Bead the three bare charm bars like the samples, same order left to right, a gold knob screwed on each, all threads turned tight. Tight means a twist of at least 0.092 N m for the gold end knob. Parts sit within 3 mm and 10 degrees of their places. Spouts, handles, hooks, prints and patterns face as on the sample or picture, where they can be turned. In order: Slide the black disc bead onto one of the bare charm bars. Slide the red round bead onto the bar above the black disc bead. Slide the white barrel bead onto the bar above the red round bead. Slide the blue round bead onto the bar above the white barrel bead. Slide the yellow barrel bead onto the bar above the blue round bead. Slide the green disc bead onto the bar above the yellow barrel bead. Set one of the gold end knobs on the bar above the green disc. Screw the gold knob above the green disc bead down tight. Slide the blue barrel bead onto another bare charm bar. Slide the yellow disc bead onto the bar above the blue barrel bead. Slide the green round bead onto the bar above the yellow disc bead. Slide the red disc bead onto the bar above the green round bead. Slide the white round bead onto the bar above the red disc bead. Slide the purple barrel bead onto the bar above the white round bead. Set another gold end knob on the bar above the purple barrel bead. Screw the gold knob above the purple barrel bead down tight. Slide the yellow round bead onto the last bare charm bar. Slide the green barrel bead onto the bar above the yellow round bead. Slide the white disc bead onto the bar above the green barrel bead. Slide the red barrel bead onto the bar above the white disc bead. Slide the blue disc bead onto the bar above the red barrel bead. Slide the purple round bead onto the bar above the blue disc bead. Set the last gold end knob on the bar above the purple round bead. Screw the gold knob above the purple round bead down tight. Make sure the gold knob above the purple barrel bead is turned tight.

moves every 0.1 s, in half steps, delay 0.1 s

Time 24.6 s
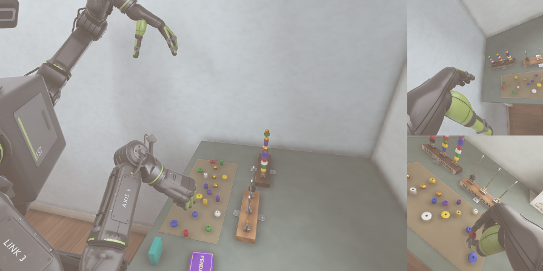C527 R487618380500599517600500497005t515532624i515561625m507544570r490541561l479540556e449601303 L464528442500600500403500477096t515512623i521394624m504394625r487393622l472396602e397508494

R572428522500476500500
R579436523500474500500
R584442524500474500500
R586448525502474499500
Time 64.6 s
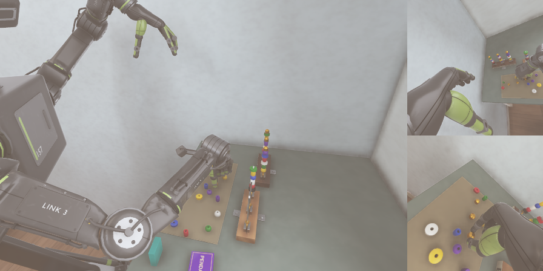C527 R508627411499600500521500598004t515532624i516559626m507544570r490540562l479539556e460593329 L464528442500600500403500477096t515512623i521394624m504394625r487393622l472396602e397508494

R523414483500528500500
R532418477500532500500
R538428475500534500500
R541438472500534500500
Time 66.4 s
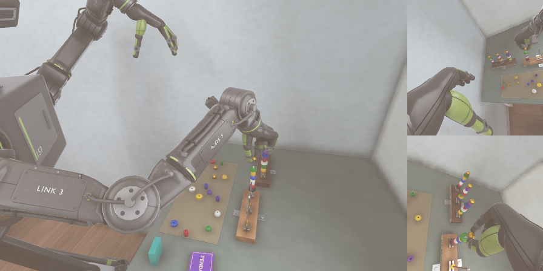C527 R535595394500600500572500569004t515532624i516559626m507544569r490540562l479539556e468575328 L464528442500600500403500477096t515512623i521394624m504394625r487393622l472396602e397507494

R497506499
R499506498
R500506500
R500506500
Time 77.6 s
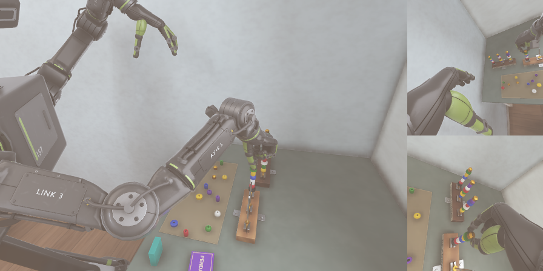C527 R535600394501600501572499569001t508535624i522558627m507544577r490540569l479539562e467577327 L464528442500600500403500477096t515512623i521394624m504394625r487393622l472396602e397508494

R497498499t508503499i495497498
Rt507504499i497496499
Rt504499500i498501500
Rt503496500i499503500
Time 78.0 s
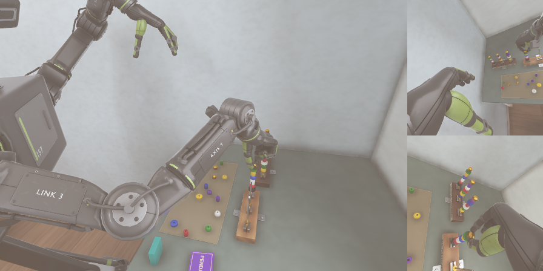C527 R535600394501600501572499569005t514533624i516560626m507544577r490540569l479539562e467577326 L464528442500600500403500477096t515512623i521394624m504394625r487393622l472396602e397508494

Rt502495500i500504500
Rt498497500i503503500
Rt492500500i508501500
Rt487504500i511497500
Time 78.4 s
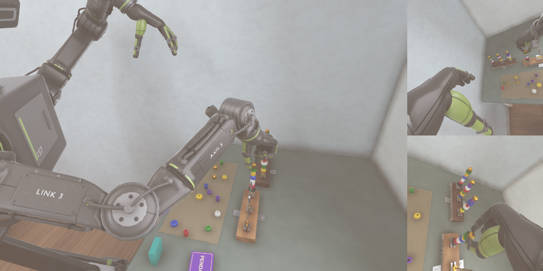C527 R535600394501600500572499569011t515528624i517563626m507544577r490540569l479539562e467577327 L464528442500600500403500477096t515512623i521394624m504394625r487393622l472396602e397508494

Rt488506500i511494500
Rt494507500i506494500
Rt500507499i500493499
Rt504507499i496493499
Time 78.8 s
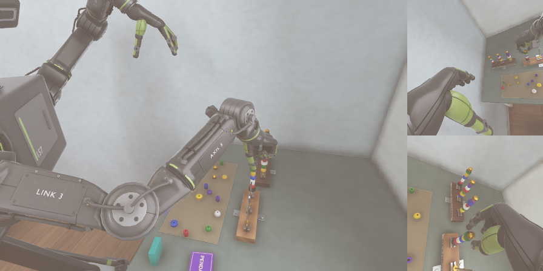C527 R535600394501600500572499569002t503535624i529558626m507544577r490540569l479539562e467577327 L464528442500600500403500477096t515512623i521394624m504394625r487393622l472396602e397508494

Rt505505500i496494499
Rt505502500i497497499
Ri497498499
Rt505501500i496499499
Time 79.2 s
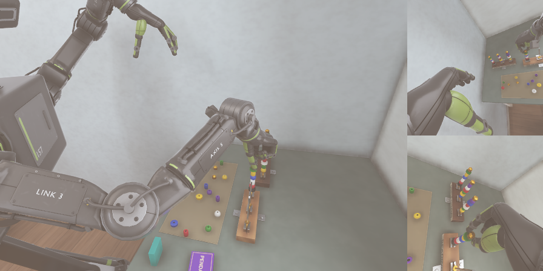C527 R535600394501600501572499569000t505537624i526554626m507544577r490540569l479539562e467577327 L464528442500600500403500477096t515512623i521394624m504394625r487393622l472396602e397508494

Rt507501499i496499499
Rt508501499i495499499
Rt508502499i495498499
Rt508503499i495497499
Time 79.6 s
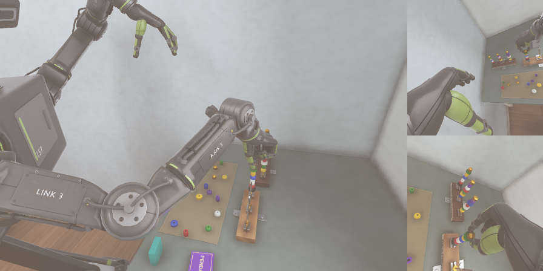C527 R535600394501600500572499569003t509534624i521558626m507544577r490540569l479539562e467577327 L464528442500600500403500477096t515512623i521394624m504394625r487393622l472396602e397508494

Rt507504499i496496499
Rt506504499
Rt504498500i499502500
Rt502495500i499505500
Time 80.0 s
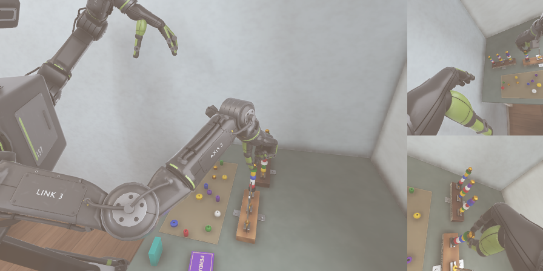C527 R535600394501600501572499569005t515532624i515560627m507544577r490540569l479539562e467577326 L464528442500600500403500477096t515512623i521394624m504394625r487393622l472396602e397508494

Rt500496500i501504500
Rt494498500i505502500
Rt489502500i511498500
Rt487506500i512495500
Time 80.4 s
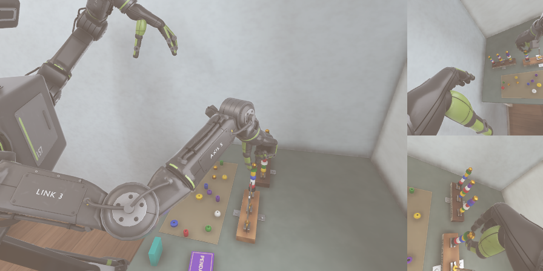C527 R535600394501600501572499569011t513528624i519563627m507544577r490540569l479539562e467577326 L464528442500600500403500477096t515512623i521394624m504394625r487393622l472396602e397508494

Rt491507499i508494499
Rt498507499i502494499
Rt503506500i497493499
Rt505506500i496494499
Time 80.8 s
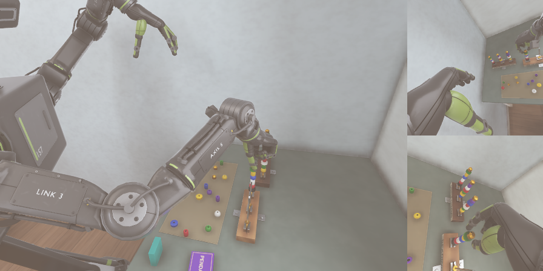C527 R535600394501600500572499569000t503536624i528557626m507544577r490540569l479539562e467577327 L464528442500600500403500477096t515512623i521394624m504394625r487393622l472396602e397508494

Rt505503500
Ri498498499
Rt505501499i497498499
Rt506501499i496499499
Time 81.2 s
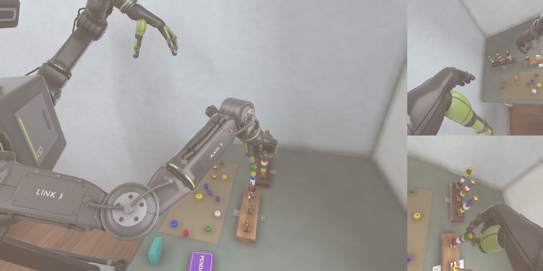C527 R535600394501600500572499569000t505537624i525555626m507544577r490540569l479539562e467577327 L464528442500600500403500477096t515512623i521394624m504394625r487393622l472396602e397508494

Rt507501499i495499499
Rt508501500i495498499
Rt509502500i495497499
Rt508503499i495496499
